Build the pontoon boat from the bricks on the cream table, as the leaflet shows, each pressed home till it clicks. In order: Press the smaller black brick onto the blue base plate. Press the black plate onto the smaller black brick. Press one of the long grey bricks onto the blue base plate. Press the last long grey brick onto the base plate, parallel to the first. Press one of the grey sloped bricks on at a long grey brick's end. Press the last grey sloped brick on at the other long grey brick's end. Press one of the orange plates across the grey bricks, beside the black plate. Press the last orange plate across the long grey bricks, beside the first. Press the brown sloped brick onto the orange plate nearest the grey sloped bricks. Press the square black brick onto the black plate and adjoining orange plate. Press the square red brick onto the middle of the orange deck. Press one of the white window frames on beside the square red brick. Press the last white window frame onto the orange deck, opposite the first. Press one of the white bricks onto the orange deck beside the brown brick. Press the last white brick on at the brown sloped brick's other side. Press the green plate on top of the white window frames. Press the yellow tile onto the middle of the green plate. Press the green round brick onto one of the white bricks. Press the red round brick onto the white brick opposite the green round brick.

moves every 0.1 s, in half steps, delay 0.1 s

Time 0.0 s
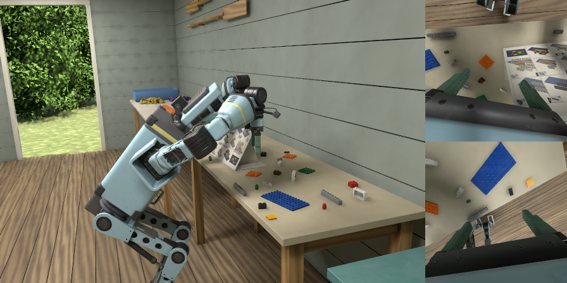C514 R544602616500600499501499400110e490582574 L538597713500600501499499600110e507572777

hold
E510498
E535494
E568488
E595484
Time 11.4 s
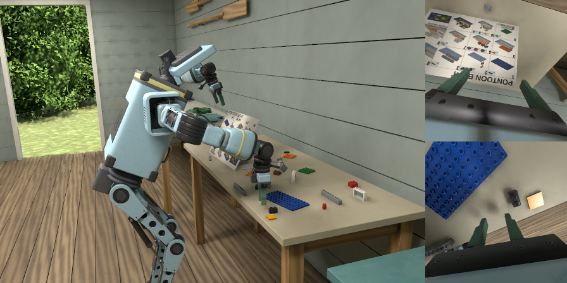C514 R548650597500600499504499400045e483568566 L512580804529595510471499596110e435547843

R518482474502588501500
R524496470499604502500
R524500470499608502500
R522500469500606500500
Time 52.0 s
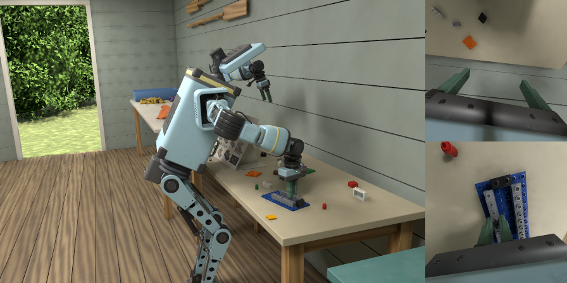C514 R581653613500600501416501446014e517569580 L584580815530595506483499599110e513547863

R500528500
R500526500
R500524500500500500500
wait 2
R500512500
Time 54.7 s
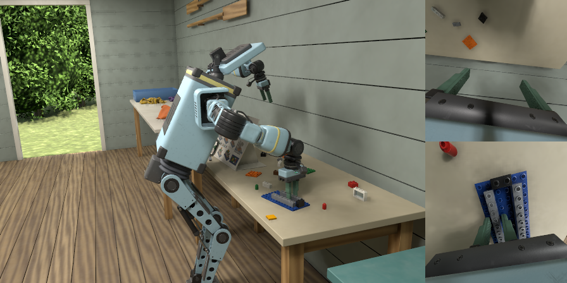C514 R581654614501600500416501446024e518568581 L584580815530595506483499599110e507532860

R503442505e478506498 L503534482499482504460e527510495
R511420520500500498500 L505560462497460506460e559524486
R521408540501500494500 L507582438496440509460e588526473
R533404565502500490500 L511590425494428511472
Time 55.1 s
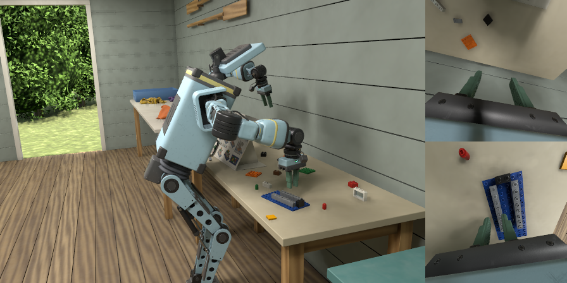C514 R582641616502600500416502446024e515569580 L584590809525596511462499593054e514534859

R544404583502500488500 L513592417490422510500
R549404592502500486500 L509594414488420508500
R548402596504500487500 L509592414488420508500
R548402596504500487500 L511592415487420506500e579530433
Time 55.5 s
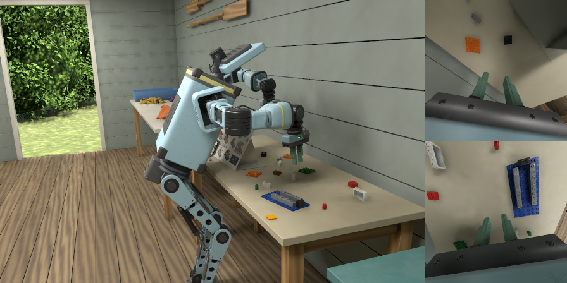C514 R591620634512599502416511446024e524566582 L587610791510598515418499558034e536538847

R548402594503500484500 L511592413485418503500e571538433
R548402594503500484500e582452539 L511590413486418501500e562546438
R548400594504500487500e581442545 L514590411486420500500e557550441
R545402589504500487500 L515588415486424498500
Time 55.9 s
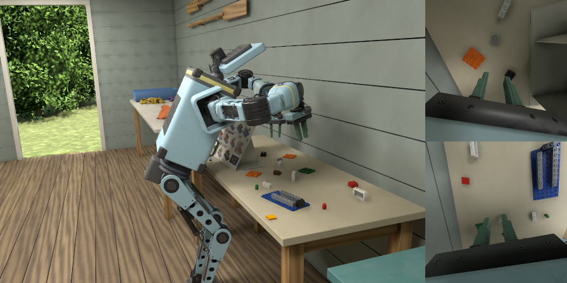C514 R601598654523597504418521447024e543558588 L589630772500600508400499501034e552546832

R542408583502500486500 L513578425487430496500
R530432560502500490500 L509554447491450496500
R516460535 L507528471494472497500
R506484513 L504510489496488497500
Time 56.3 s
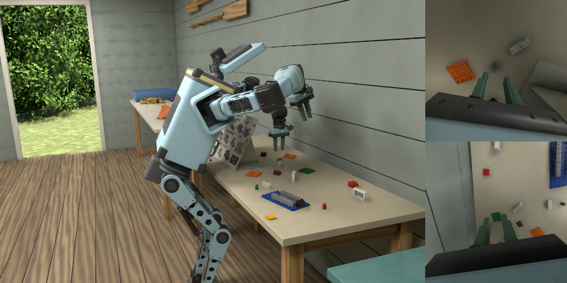C514 R609581670530595505420528447024e557547599 L591644758499600501409500459034e560556821

R502496502500500498500
hold
hold
R500500500 L500500500
hold
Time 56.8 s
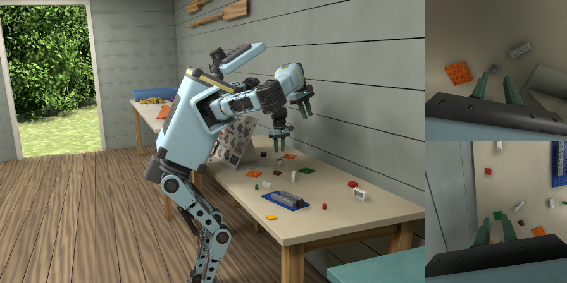C514 R609580671531595505420529447024e558546600 L591645758500600500410500456034e560557821

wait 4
L502516502
L504532503500502500500
L506544503500504500500
L506544503500504500483
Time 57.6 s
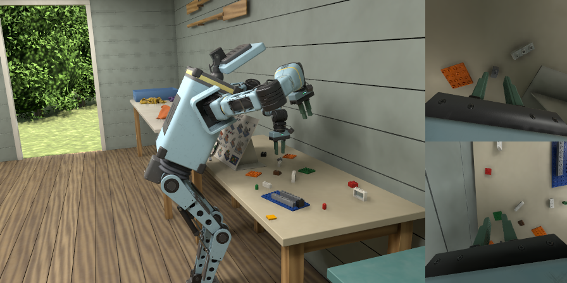C514 R609580671531595505420529447024e558546600 L592649758500600500410500457034e560560820

L504534503
L500518502
hold
L500502500
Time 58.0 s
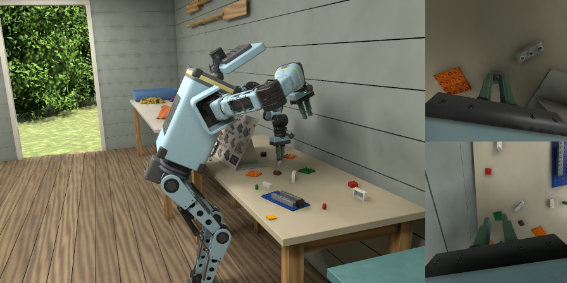C514 R609580671531595505420529447024e558546600 L592655758500600500409500459017e561564819

hold
L502500500500500500484
hold
hold
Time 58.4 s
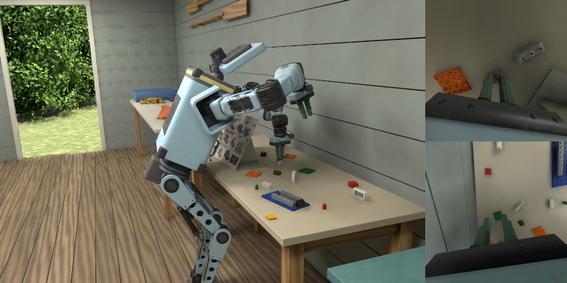C514 R609580671531595505420529447024e558546600 L593656758500600500409500459015e561564819

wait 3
L502470488e504478491
L509440473
L518426442
L526432413
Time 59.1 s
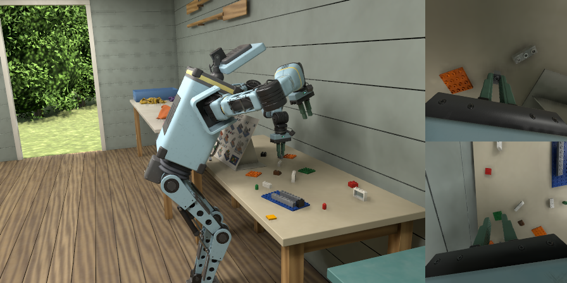C514 R609580671531595505420529447024e558546600 L594649756500600500409500458015e562560818

L531454396
L534480390
L533496392
L530500402500500500500
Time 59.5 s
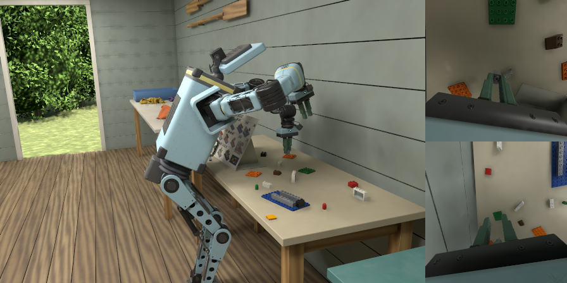C514 R609580670531595505420529447024e558546600 L600639735500600500409500458015e566559800

L520500431
L513500462
L507500485
hold
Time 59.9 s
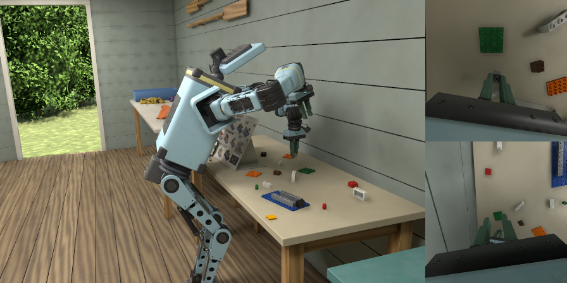C514 R609580670531595505420529447024e558546600 L605639720500600500409500458015e567562784

L500500500
hold
hold
B499498500
B497495501
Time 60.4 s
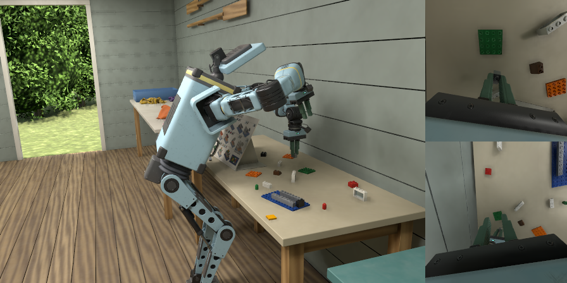C514 R609580671531595505420529447024e558546600 L605639719500600500409500459015e567563783

B495492502
B493488503
B491485503
B489482504
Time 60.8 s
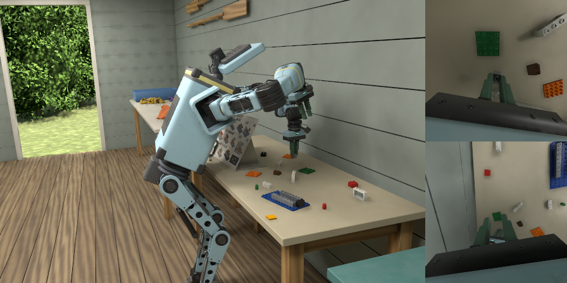C514 R608580668531595505420529447024e557546597 L604639716500600500409500458015e566563780

B487479505
B485475506
B484473506
B483471506
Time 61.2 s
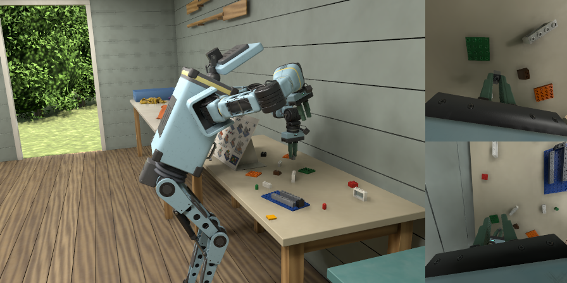C514 R605580660531595506421529446024e555546589 L600639708500600500410500457015e561563772

B481468507
B480466508
B479464508
B479463508
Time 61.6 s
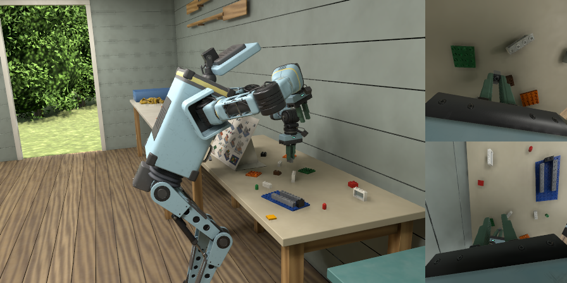C514 R601580648531595507422529444024e553546576 L595639696500600500411500455015e555563759

B478462508
B477461509
B477461509
B477461509
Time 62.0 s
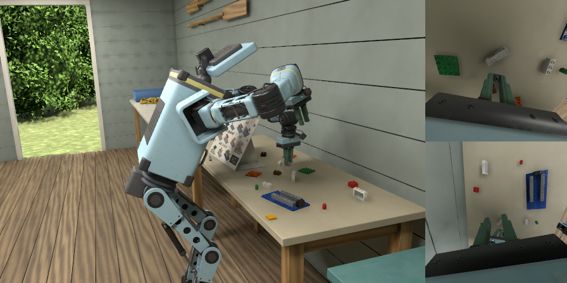C514 R597580633530595507424529442024e550546560 L589639681500600500412500453015e547563743

B477461509
B477461509
B477461508
B478462508
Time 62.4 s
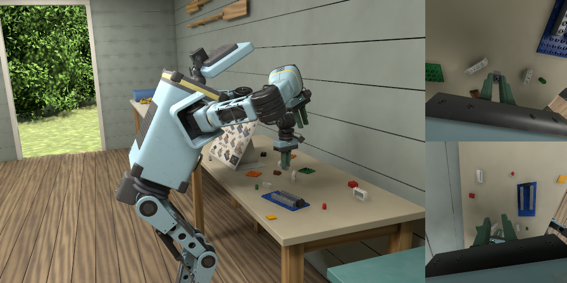C514 R592580618530595508425529440024e548546543 L583639666500600500413500450015e540563726

B479464508
B480466508
B481467507
B482469507
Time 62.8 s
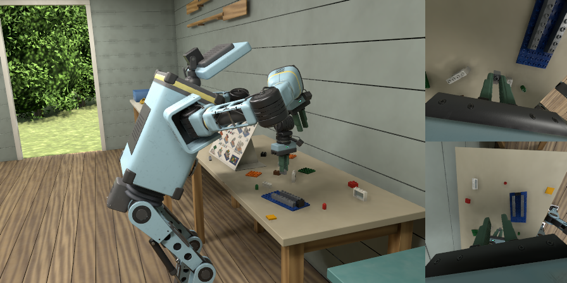C514 R588580603530595509427529438024e546546528 L578639651500600500414500448015e534563710

B483472507
B485475506
B486477505
B488480504
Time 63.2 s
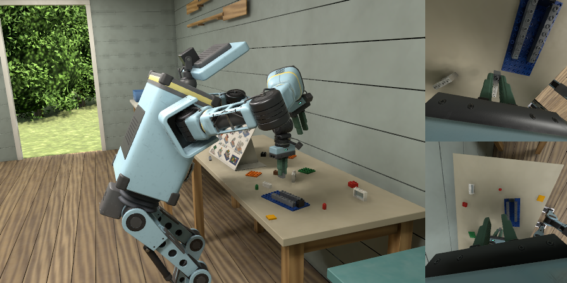C514 R586580592530595510428529437024e544546516 L575639639500600500416500447015e529563698

B490483504
B492487503
B494490502
B496493501
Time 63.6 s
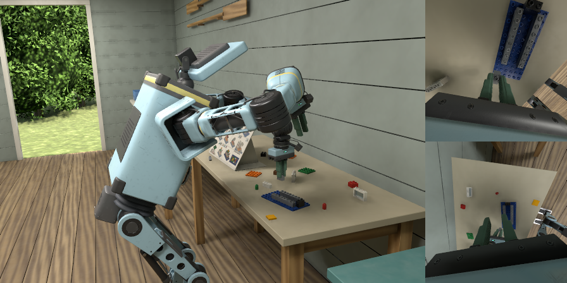C514 R584580585530595510429529436024e544546508 L572639632500600500416500446015e526563690

hold
hold
hold
hold
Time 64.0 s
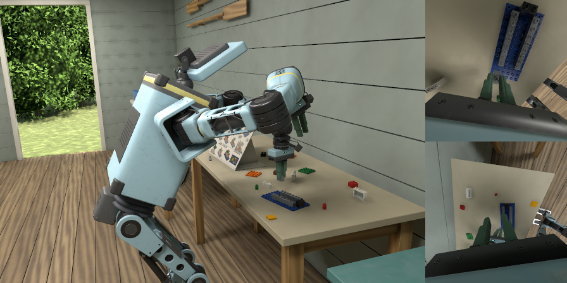C514 R584580583530595510429529436024e543546506 L572639630500600500416500445015e526563688

hold
L492516497
L484530499500502500500
L487530500
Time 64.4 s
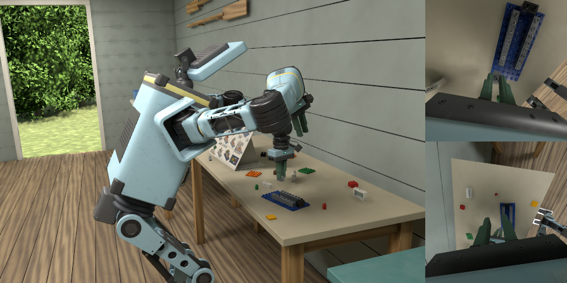C514 R584580583530595510429529436024e543546506 L572640630500600500416500445015e526563688

L496520501
hold
L500504500
hold
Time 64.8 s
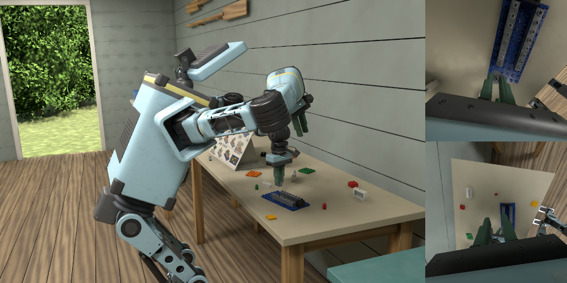C514 R584580583530595510429529436024e543546506 L570645630500600500416500446015e526565689

hold
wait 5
L499510497
L497522495
L495530496
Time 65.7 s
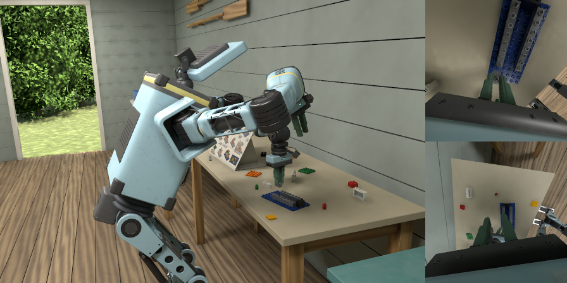C514 R584580583530595510429529436024e543546506 L570647630500600500416500446015e526566689

L496530499
L498522499
L501512498
hold
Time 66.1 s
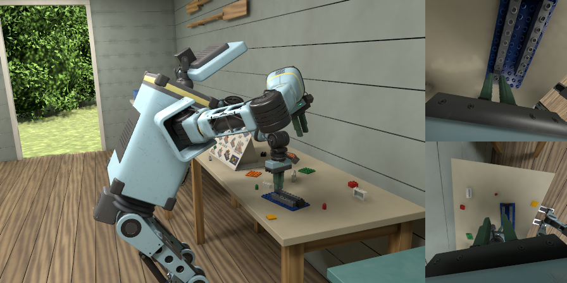C514 R584580583530595510429529436024e543546506 L569652630500600500416500446015e526569688

L500502500
hold
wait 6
L501502496502500501500
L504504495
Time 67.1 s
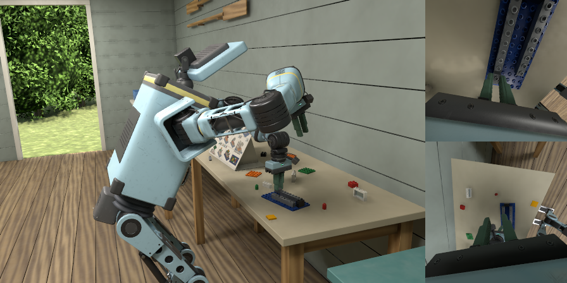C514 R584580583530595510429529436024e543546506 L569652630500600500416500446015e526570687

L502506494
L501506498
L500512500
L499518502
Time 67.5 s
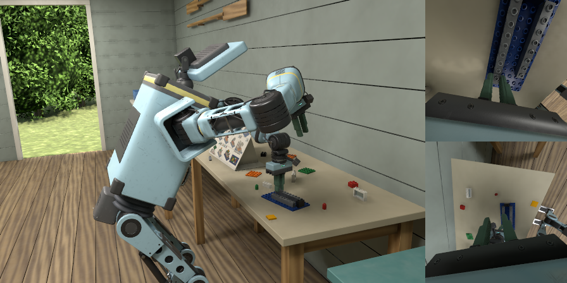C514 R584580583530595510429529436024e543546506 L570653629500600501416500446015e526571686

L499526502
L499530502
L499532502
hold
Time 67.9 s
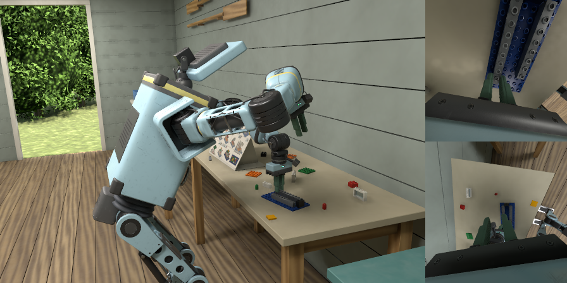C514 R583580583530595510429529436024e543546506 L570654629500600501416501446015e526572685

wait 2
L500516500
L500504500500500500510
L500502500
hold
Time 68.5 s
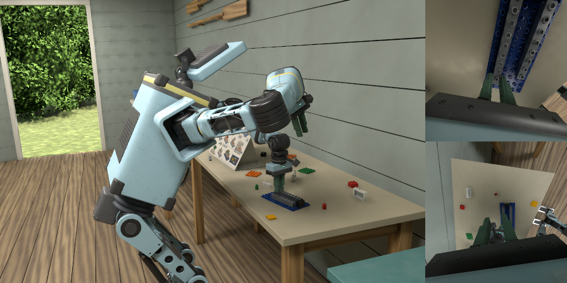C514 R584580583530595510429529436024e543546506 L569655629500600501416500446023e526572686

hold
L499492502
L498464506500496500500
L493432515500492500509
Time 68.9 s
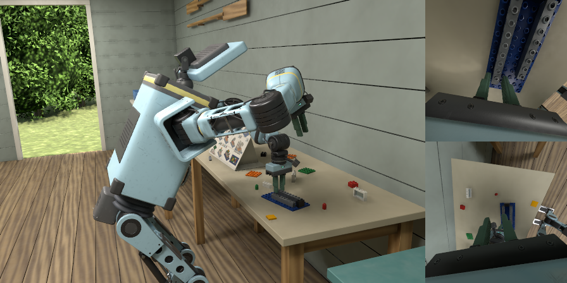C514 R584580583530595510429529436024e543546506 L569654629500600501416500446025e526571686

L476412545500478500500
L459412579500462500500
L446440602500450500500e467432609
L441472611499444502500
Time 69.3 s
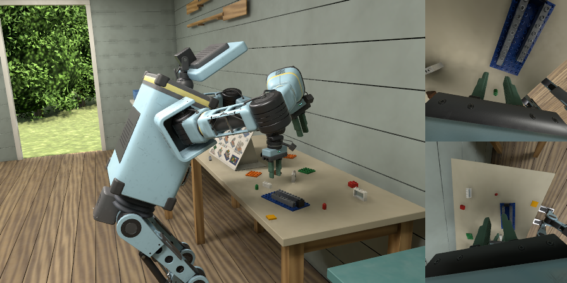C514 R584580583530595510429529436024e543546506 L565637638501600501426501433034e524559699

L441492613499442502500
L440498615499442502500
L438502614499444502500
L440502615502444501500e428482594
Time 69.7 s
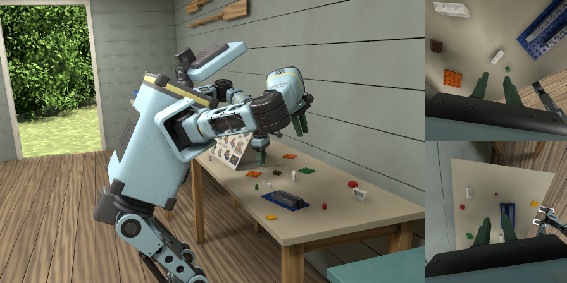C514 R584580583530595510429529436024e543546506 L552633662500600501459501409034e513551723

L440502615502444501500e421484583
L441500613499442502500e414488581
L441502613499442502500
L441500613500444500500
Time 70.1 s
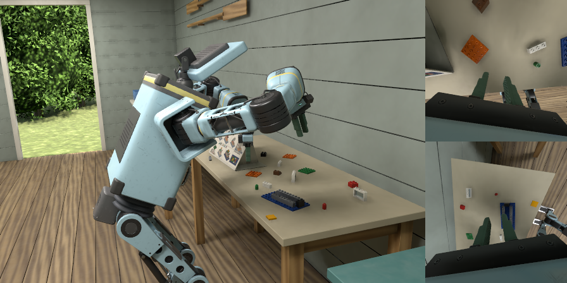C514 R584580583530595510429529436024e543546506 L539634687500600501501501400034e495548742

L440502615502444501500
L441500613500444500500
L441500613500444500500e378534549
L440500615502444501500
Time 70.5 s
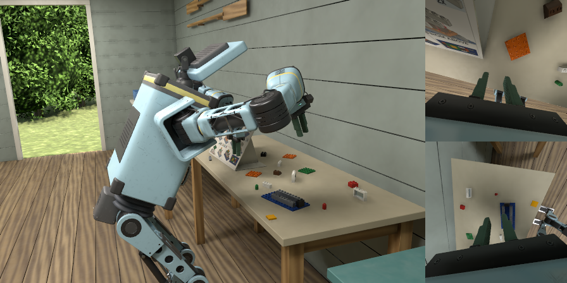C514 R584580583530595510429529436024e543546506 L527633711500600500542500409034e471550757

L441502613501444503500
L443500614500444500500
L442500616500444500500
L440500615500444500500
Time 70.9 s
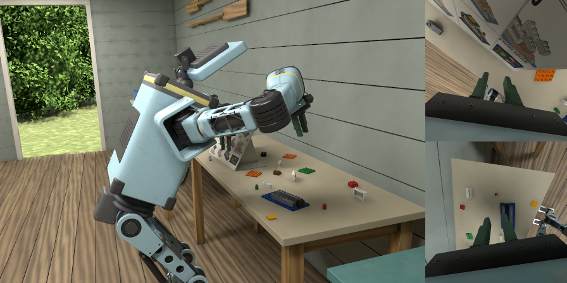C514 R584580583530595510429529436024e543546506 L514634735500600500576500435034e445558763

L441500613502444501500
L441506613502444501500
L441530611500446500500
L446552604500448500500
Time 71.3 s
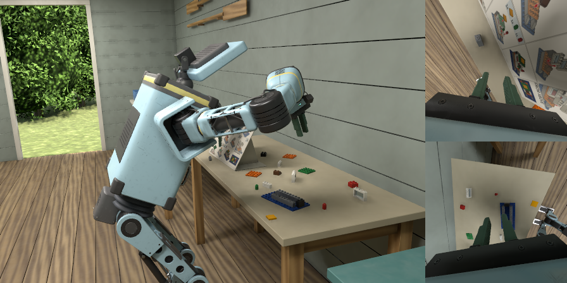C514 R584580583530595510429529436024e543546506 L501634760500600500596500472034e425565762

L462552576502462501500
L478538545502478501500
L491520520502490501500
hold
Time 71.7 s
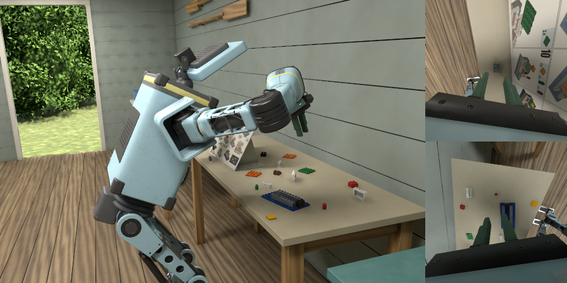C514 R584580583530595510429529436024e543546506 L493644777500600500600500500034e420568760

hold
hold
hold
L503518499500496500500
L503538499500490500500
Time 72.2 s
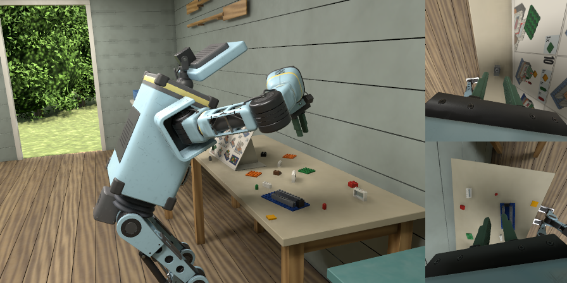C514 R584580583530595510429529436024e543546506 L492644777499600501600501502034e420568760

L503550499500486500500
L503552497498486499483
L503540497
L500522500501496498500
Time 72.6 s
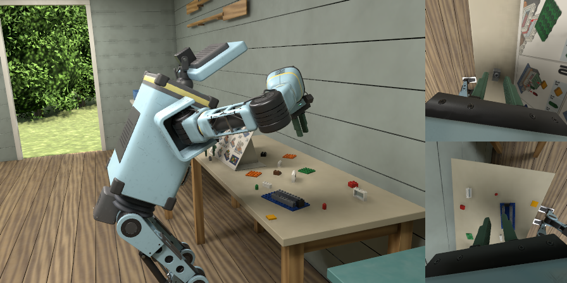C514 R584580583530595510429529436024e543546506 L493654777499600500599501511030e424568761

hold
L500502500500500500500
hold
L500500500500500500484
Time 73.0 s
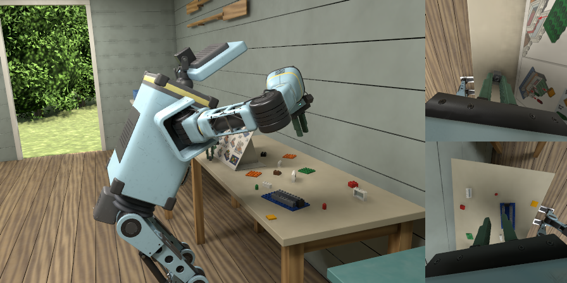C514 R584580583530595510429529436024e543546506 L493657777500600500599500512017e425568762

hold
hold
hold
hold
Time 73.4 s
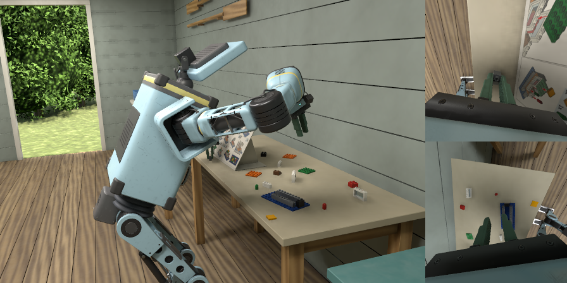C514 R584580583530595510429529436024e543546506 L493657777500600500599500512015e425568762

hold
L502466494500502500500
L508434484500508500500
L520428452500524500500
L534444419500540500500
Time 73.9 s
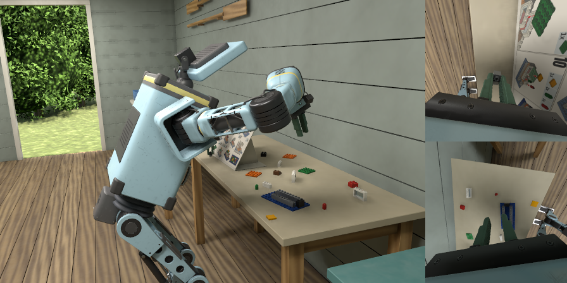C514 R584580583530595510429529436024e543546506 L494648774501600501600499508015e422568761

L545468397500552500500
L551490386499558502500
L550500382499560502500
L550500382500560500500
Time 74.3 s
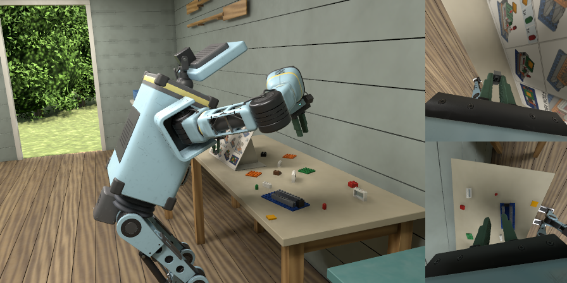C514 R584580583530595510429529436024e543546506 L504642752500600501595500469015e428566762

L550500382500558500500e595482505
L550500382500558500500
L552500383500558500500
L550502382497558501500
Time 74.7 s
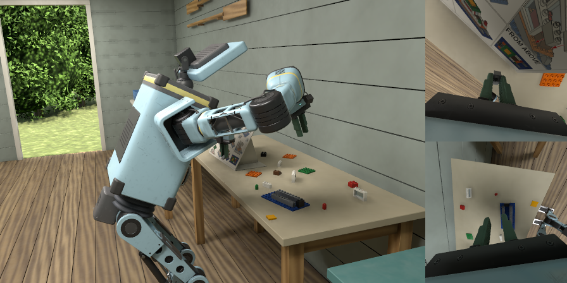C514 R584580583530595510429529436024e543546506 L515642726500600501572501431015e448563763

L550500382498560499500e620486471
L550500384498560499500e622486459
L550498382500558500500e621494448
L550500382500558500500e619496437
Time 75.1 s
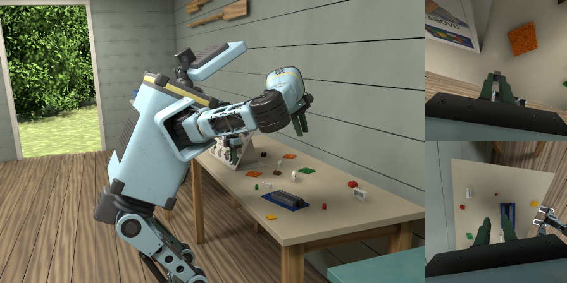C514 R584580583530595510429529436024e543546506 L525642701500600500536500407015e474560757

L552498383500560500500
L550500384500560500500
L550498382498558499500
L550500382498558499500e584506406
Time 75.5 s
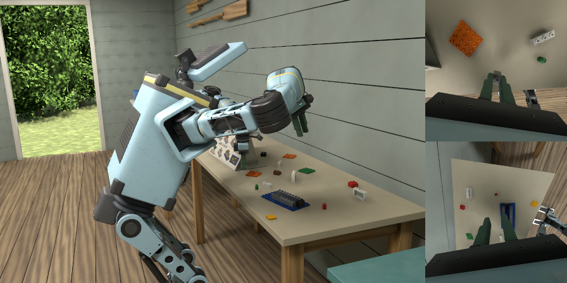C514 R584580583530595510429529436024e544547506 L536642676500600501492501400015e499560742

L550500384500558500500e575504403
L550500384500558500500e566508398
L550502384500560500500e556514396
L550500384498560499500e547514393
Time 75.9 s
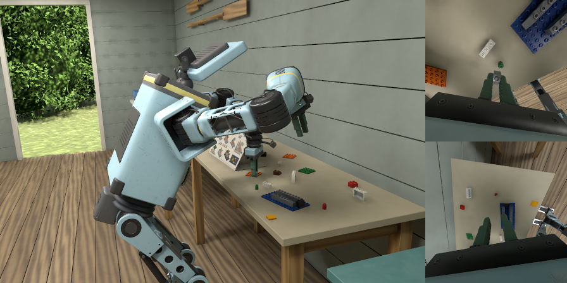C514 R584580583530595510429529436024e543546506 L547642651499600501450500413015e516562720

L549510386498558499500
L547524393499554497500
L534544423501538498500
L521554456501522498500
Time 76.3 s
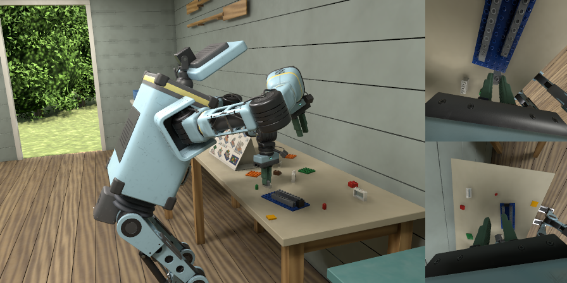C514 R584580583530595510429529436024e543546506 L557646627499600500419500441015e524567696

L510544484499510497500
L503524497
L501510503500500500500
hold
